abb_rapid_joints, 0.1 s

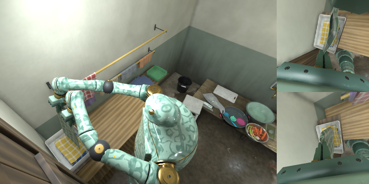R joints 85 17 -46 60 103 -123 -61, 622 -160 1482, 33 21 -92, -63 -68 -38, 3. L joints 101 -15 -78 48 118 -134 64, 521 -64 1481, 32 20 -93, -63 -68 -37, 3. Torso joints 660. Base. Camera 171 361 2275, -5 -65 -76, -100 3 4
T_ROB_R: MoveAbsJ [84.7,17.3,-46.4,60.0,103.4,-122.7,-61.4], vmax, fine, tool0;
T_ROB_R: g_MoveTo 2.8;
T_ROB_L: MoveAbsJ [101.1,-15.0,-77.8,48.4,118.3,-133.7,64.4], vmax, fine, tool0;
T_ROB_L: g_MoveTo 2.8;
Set_torso [659.6];
Set_base [0.0,0.0,0.0];

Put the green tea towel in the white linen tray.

T_ROB_R: MoveAbsJ [80.3,18.6,-45.9,63.5,100.0,-118.6,-63.0], vmax, fine, tool0;
T_ROB_R: g_MoveTo 2.1;
T_ROB_L: MoveAbsJ [97.7,-13.4,-79.6,52.9,114.5,-130.9,65.6], vmax, fine, tool0;
T_ROB_L: g_MoveTo 0.0;
Set_base [0.3,0.0,0.0];
